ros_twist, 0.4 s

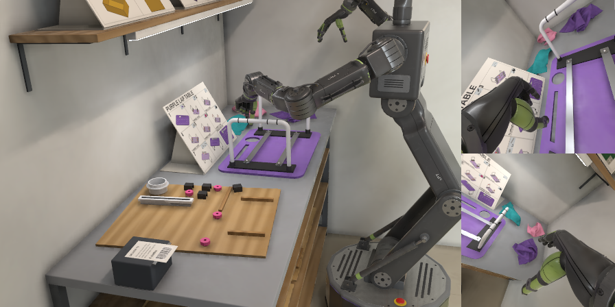R 353 -345 410, -1 0 -100, 100 -1 -1, 96, tips 15 -12 123, 21 106 124, 4 106 125, -13 107 122, -28 104 102. L 572 132 154, 9 -3 -100, -63 77 -8, 28, tips 15 -16 125, 15 -75 126, 6 -43 74, -10 -40 66, -21 -39 59. Base. Camera -176 1846 742, 41 -84 -36, -91 -42 -5

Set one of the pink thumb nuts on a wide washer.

right_twist: {linear: {x: 0.000, y: 0.000, z: 0.000}, angular: {x: 0.00, y: 0.00, z: 0.00}}
right_gripper: {position: 0.096}
right_thumb: {thumb_x: 0.000, thumb_y: 0.000, thumb_z: 0.000}
right_index: {index_x: 0.000, index_y: 0.000, index_z: 0.000}
right_middle: {middle_x: 0.000, middle_y: 0.000, middle_z: 0.000}
right_ring: {ring_x: 0.000, ring_y: 0.000, ring_z: 0.000}
right_little: {little_x: 0.000, little_y: 0.000, little_z: 0.000}
left_twist: {linear: {x: 0.004, y: 0.181, z: 0.167}, angular: {x: 0.09, y: -0.01, z: 0.07}}
left_gripper: {position: 0.023}
left_thumb: {thumb_x: 0.000, thumb_y: -0.005, thumb_z: 0.000}
left_index: {index_x: 0.000, index_y: 0.002, index_z: 0.000}
left_middle: {middle_x: 0.000, middle_y: 0.000, middle_z: 0.002}
left_ring: {ring_x: -0.002, ring_y: 0.000, ring_z: 0.001}
left_little: {little_x: 0.001, little_y: 0.000, little_z: 0.004}
cmd_vel: {linear: {x: 0.000, y: 0.000}, angular: {z: 0.000}}
